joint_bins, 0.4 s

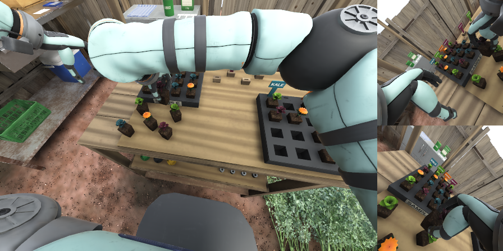R joints 121 10 -75 83 112 -121 148, 460 162 138, 0 0 -100, 98 -18 0, 29, tips 13 17 104, 18 58 105, 3 58 105. L joints 46 122 -21 120 129 -60 33, 447 352 203, 0 0 -100, -97 26 0, 63, tips 12 -2 104, 18 -78 106, 3 -77 105. Torso joints 176. Base. Head 10 46. Camera 179 19 417, 52 12 -85, 17 -98 -3

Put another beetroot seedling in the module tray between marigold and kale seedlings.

100 194 157 203 116 134 75 45 128 128 128 128 128 128 128 128 128 129 129 125 128 129 130 125 202 128 128 128 128 128 128 128 128 128 128 128 128 128 128 128
